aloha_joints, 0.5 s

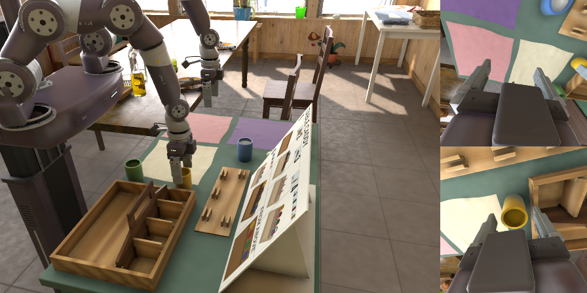R joints -29 40 38 86 0 16 31, 387 -10 930, 0 0 -100, -4 -100 0, 79. L joints 18 30 18 108 0 25 -18, 409 301 1048, 0 0 -100, 0 -100 0, 94. Torso joints 862. Base. Camera 695 -816 1538, -19 83 -52, 98 21 -2
[0.310, 0.523, 0.308, 1.879, 0.000, 0.432, -0.310, 1.00, -0.500, 0.699, 0.663, 1.505, -0.001, 0.274, 0.540, 0.84, 0.862, 0.000, 0.000, 0.000]

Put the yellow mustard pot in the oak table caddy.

[0.310, 0.523, 0.308, 1.878, 0.000, 0.432, -0.310, 1.00, -0.500, 0.709, 0.668, 1.500, 0.006, 0.262, 0.532, 0.84, 0.862, 0.000, 0.000, 0.000]
